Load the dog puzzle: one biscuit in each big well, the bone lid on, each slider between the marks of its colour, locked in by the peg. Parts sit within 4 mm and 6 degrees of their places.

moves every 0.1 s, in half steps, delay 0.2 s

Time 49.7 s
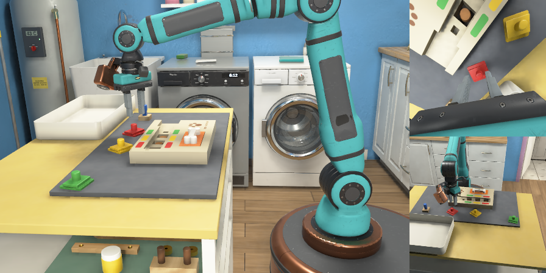C518 R440575551500600500432500427034

hold
hold
hold
hold
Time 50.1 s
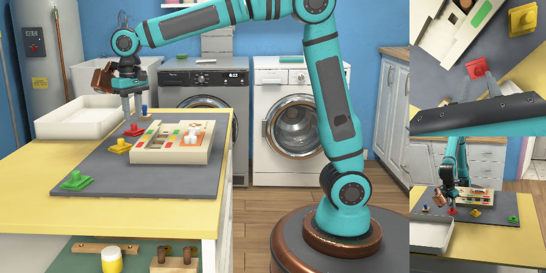C518 R438578552500600500435500424034

hold
R502498499
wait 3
R502506499
R502516499
R502532499
R502542499
R502542499
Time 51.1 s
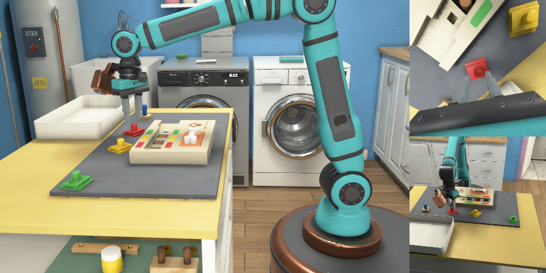C518 R438579552500600500435500424034

R502534499
R502522499
hold
hold
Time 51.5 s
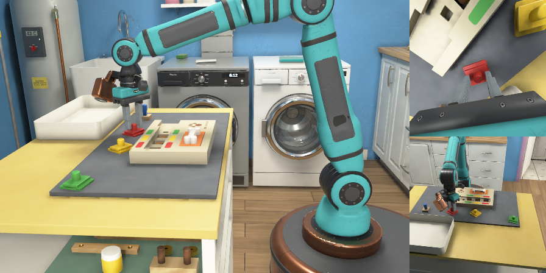C518 R438585552500600500435500424034

hold
hold
R501498502500500500466
hold
hold
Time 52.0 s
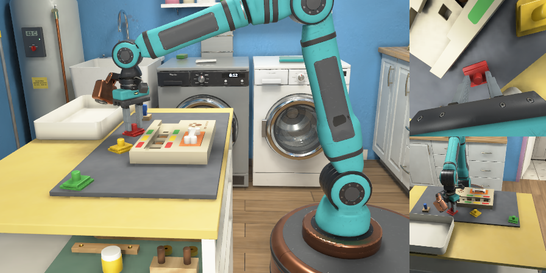C518 R438586552500600500435500424034

R502498499
R502494499
R502480499
R502462499
R504440501500498500500
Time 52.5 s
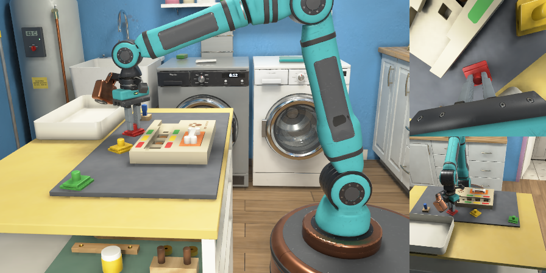C518 R438586552500600500435500424018

R508426500500496500500
R527430501500488500500
R548442502500476500500
R573460502500464500500
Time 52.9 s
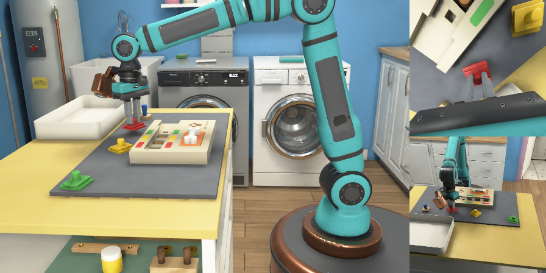C518 R438580552500600500435500424018

R592476503500454500500
R602488502500450500500
R604498504500448500500
R598506503500452500500
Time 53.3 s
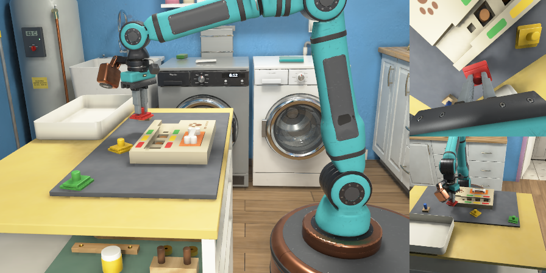C518 R447573552500600500447500415018

R585514502500458500500
R565520502499470498500
R542524501499480498500
R523520500
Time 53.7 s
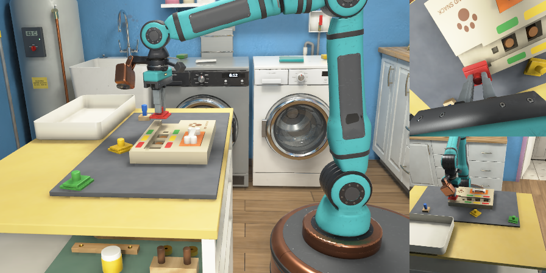C518 R461573553499600500471500404018

hold
hold
R504498501
hold
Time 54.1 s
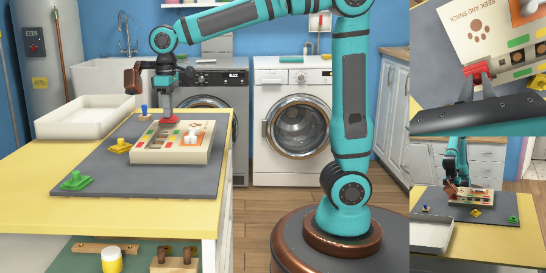C518 R466577553500600500479500402018

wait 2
R502506499
R502514499501498502500
R502520499
R502522499
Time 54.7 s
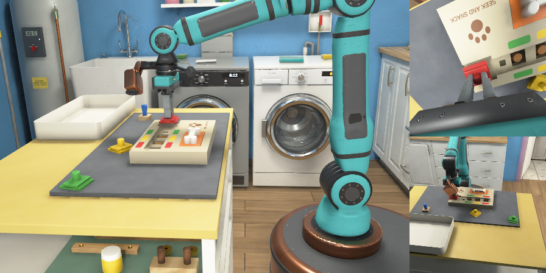C518 R467577553500600500479500402018

R501516487
R499508473
R497502457
R496498445
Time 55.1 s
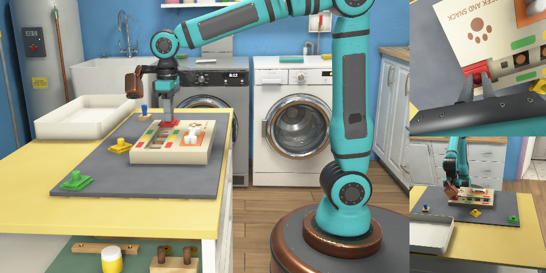C518 R467580553500600500480500402018

R496498439
R495498433
R494498423
R493498411
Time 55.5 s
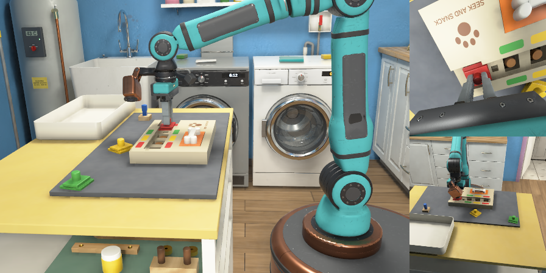C518 R466581546500600500480500402018

R492498399
R492498390
R493498386
R492498384
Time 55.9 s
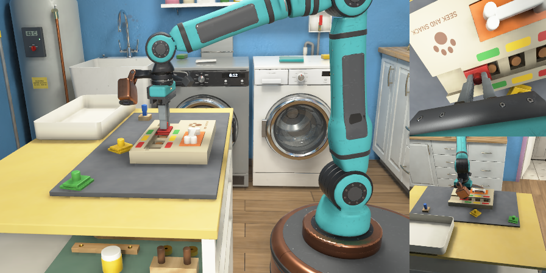C518 R464581533500600500480500402018

R492498384
R491498387
R491498395
R493498409
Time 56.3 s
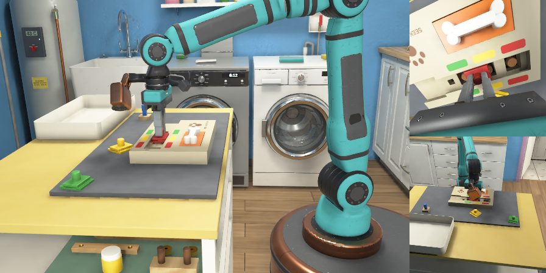C518 R463581516500600501480500402018

R496498429
R497498449
R500498469
R500498484
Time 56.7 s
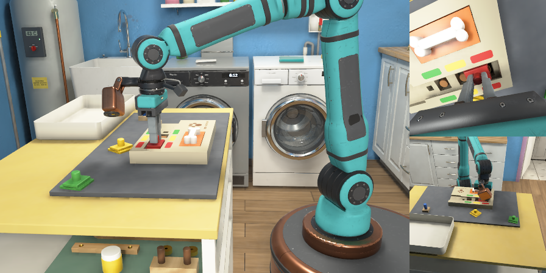C518 R461581502500600500480500402018

hold
hold
hold
hold
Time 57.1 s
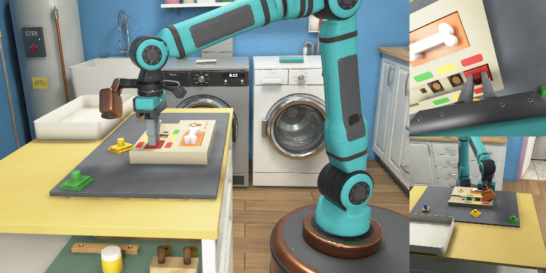C518 R461581498500600500480500402018

R502498501500500500516
hold
hold
hold
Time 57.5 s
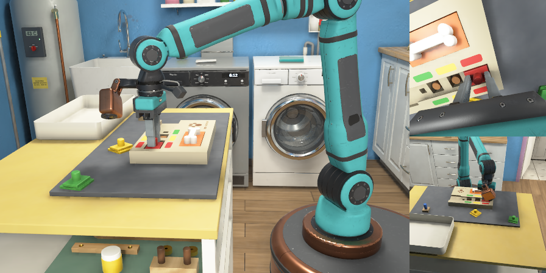C518 R461581497500600500480500402034

R501488502
R501474502
R497460505500502500500
R492450508500506500500
R476450519500514500500
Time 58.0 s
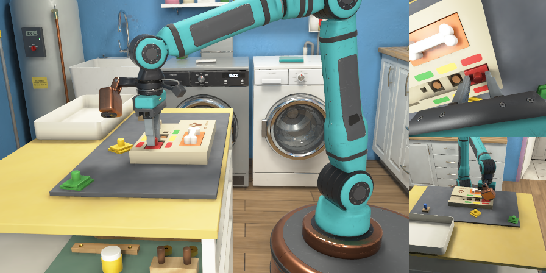C518 R461579497500600500480500402034

R457456532500526500500
R437470543500536500500
R423480553500544500500
R416492557500548500500
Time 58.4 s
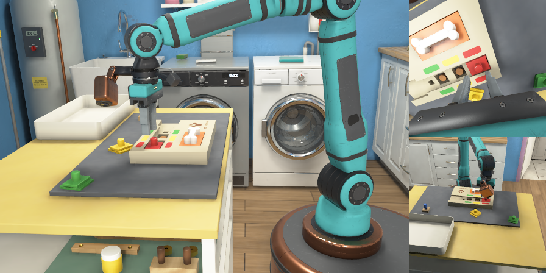C518 R457573500500600500472500404034

R412500560500550500500
R418510557500548500500
R428522550500542500500
R446530539501532502500
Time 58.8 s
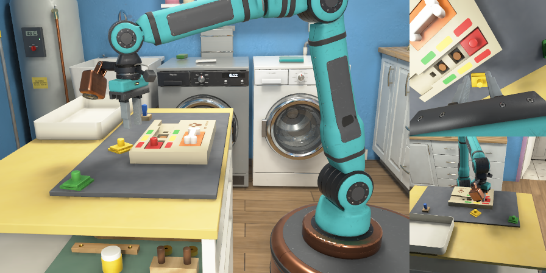C518 R445572508500600500450500414034

R463532526501520502500
R481526515501512502500
R492516508
hold
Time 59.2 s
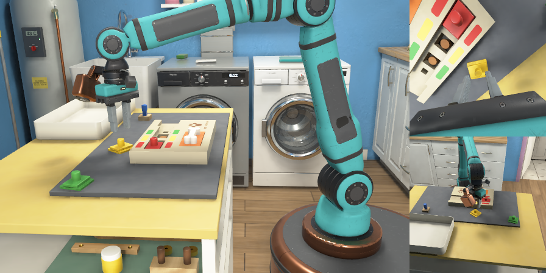C518 R436576514500600500436500423034

hold
hold
hold
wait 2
R502506501
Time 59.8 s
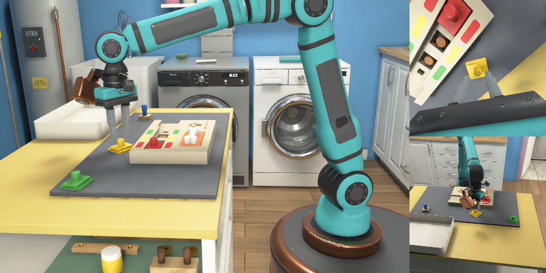C518 R435578515500600500435500424034

R502516501
R502532501
R502542499
R502542499
R502534501
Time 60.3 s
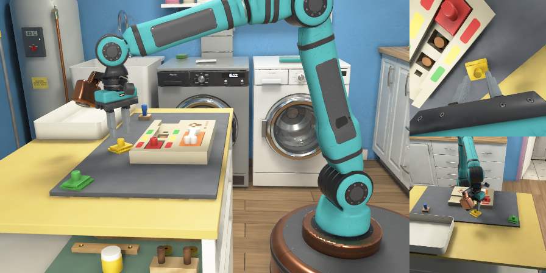C518 R435581515500600500435500424034

R502520501
hold
hold
hold
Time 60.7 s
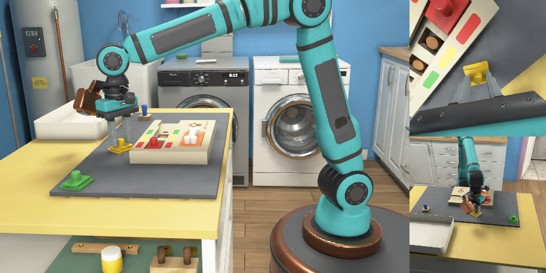C518 R435586514500600500435500424034

hold
R502498501500500500466
hold
hold
hold
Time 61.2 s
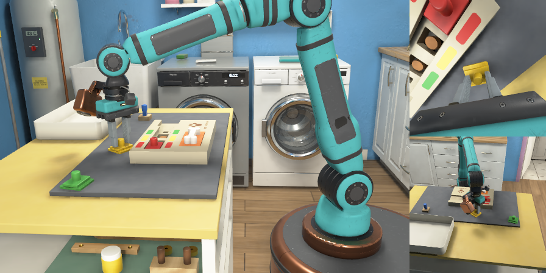C518 R435586514500600500435500424022

R501496502
R501482502
R501462502
R502440501
R506426507500498500500
R520430522500490500500
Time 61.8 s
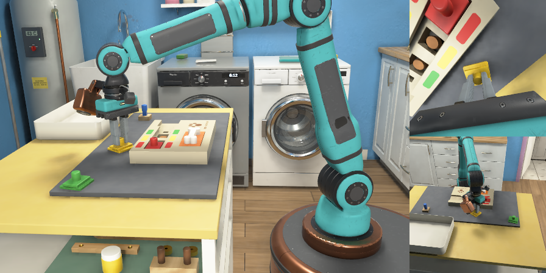C518 R435585515500600500435500424018

R536444544500480500500
R561460573500468500500
R577472596500458500500
R591484610500450500500
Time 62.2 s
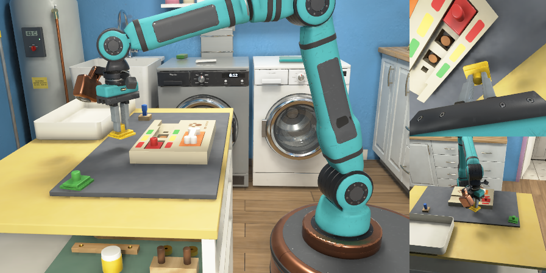C518 R437575517500600500438500422018

R595490618500448500500
R597498619502446499500
R595502616502448499500
R586508606502454499500
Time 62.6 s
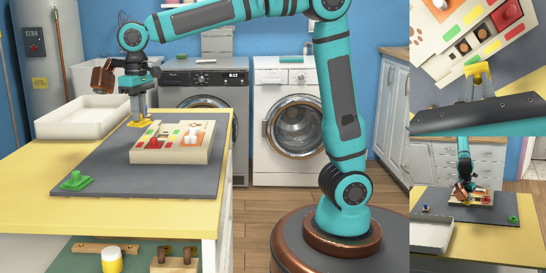C518 R449572531500600500457499410018

R573514590500460500500
R554520564500472500500
R535524540500482500500
R520520522502490499500
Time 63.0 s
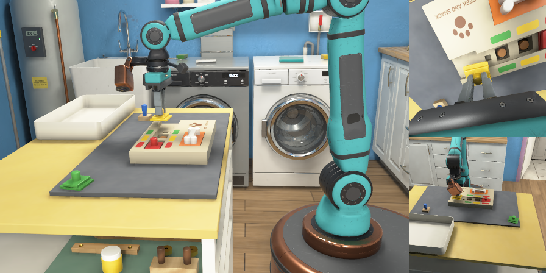C518 R462573548500600500481500402018

hold
hold
hold
hold
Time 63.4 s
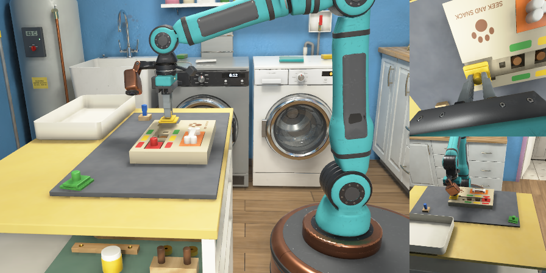C518 R466577553500600500489500401018

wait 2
R502506499
R502514499
R502520499
R501522498
R501516487
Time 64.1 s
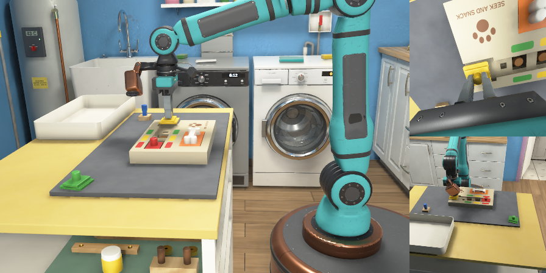C518 R466578553500600500490500401018

R500508475
R498502461
R497498451
R496498445
